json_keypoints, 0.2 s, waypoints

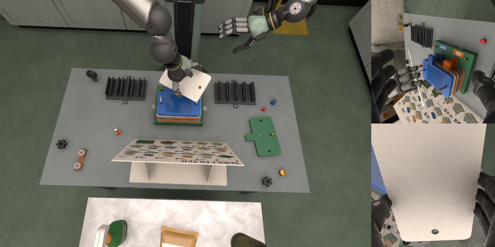R 538 37 229, -19 31 -93, -83 46 32, 108, tips 0 -65 146, 23 62 147, 0 61 147, -23 61 147. L 392 194 295, 2 -78 -63, 0 63 -78, 103, tips 0 62 145, 23 -59 147, 0 -59 147, -23 -59 147. Base. Camera 987 32 906, -37 1 -93, -4 100 3
{"right": {"points": [560.6, -0.5, 341.0, 590.6, 6.8, 208.5, 484.8, 66.2, 249.9], "thumb": [0.0, -64.6, 145.9], "index": [23.0, 61.6, 147.0], "middle": [0.0, 61.3, 146.6], "ring": [-23.0, 61.0, 146.9]}, "left": {"points": [390.1, 287.8, 369.9, 391.9, 233.2, 246.5, 392.2, 155.7, 342.6], "thumb": [0.0, 61.9, 145.2], "index": [23.0, -58.9, 146.8], "middle": [0.0, -59.2, 147.0], "ring": [-23.0, -59.3, 146.9]}, "base": [0.0, 0.0, 0.000]}

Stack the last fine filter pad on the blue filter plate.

{"right": {"points": [569.9, 8.6, 337.8, 604.7, 13.5, 209.8, 499.8, 50.1, 233.0], "thumb": [0.0, -43.5, 148.2], "index": [23.0, 49.5, 148.7], "middle": [0.0, 50.3, 148.0], "ring": [-23.0, 50.1, 148.3]}, "left": {"points": [390.1, 287.7, 370.0, 391.9, 239.5, 238.8, 392.2, 149.2, 350.5], "thumb": [0.0, 71.9, 145.7], "index": [23.0, -70.4, 146.8], "middle": [0.0, -71.2, 147.0], "ring": [-23.0, -70.8, 146.9]}}
